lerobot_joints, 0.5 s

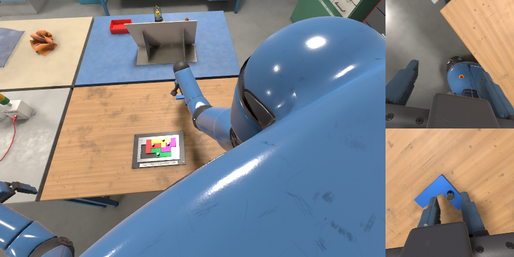R joints 26 30 57 -7 -80 43, 568 -487 68, 6 -17 -98, -93 -36 0, 34. L joints 15 27 88 0 -114 -15, 562 348 200, 0 0 -100, 0 -100 0, 94. Torso joints 770. Base. Head -45 62. Camera 76 -46 877, 33 -33 -88, -71 -71 0
{"right_j1.pos": 26.3, "right_j2.pos": 30.1, "right_j3.pos": 57.4, "right_j4.pos": -7.1, "right_j5.pos": -80.2, "right_j6.pos": 43.5, "right_grip.pos": 36, "left_j1.pos": 15.4, "left_j2.pos": 26.6, "left_j3.pos": 87.7, "left_j4.pos": 0.0, "left_j5.pos": -114.3, "left_j6.pos": -15.4, "left_grip.pos": 100, "t1.pos": 770.4, "forward.pos": 0.0, "left.pos": 0.0, "turn_left.pos": 0.0, "pan.pos": -45.0, "tilt.pos": 62.0}

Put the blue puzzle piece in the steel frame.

{"right_j1.pos": 26.5, "right_j2.pos": 32.2, "right_j3.pos": 47.2, "right_j4.pos": -6.8, "right_j5.pos": -72.0, "right_j6.pos": 43.6, "right_grip.pos": 18, "left_j1.pos": 15.4, "left_j2.pos": 26.6, "left_j3.pos": 87.8, "left_j4.pos": 0.0, "left_j5.pos": -114.3, "left_j6.pos": -15.4, "left_grip.pos": 100, "t1.pos": 770.4, "forward.pos": 0.1, "left.pos": 0.0, "turn_left.pos": 0.0, "pan.pos": -44.9, "tilt.pos": 62.0}
